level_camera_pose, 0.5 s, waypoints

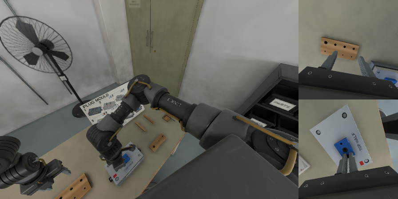R -160 630 159, 0 100 0, 52 0 -85, 7. L -416 586 76, 0 100 0, 69 0 73, 65. Base. Camera 733, 0 69 72, 100 0 0
R460657290500600500552500415007 L396646269500600500569500573065 B500500500

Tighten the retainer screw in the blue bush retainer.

R460658290500600500457500410000
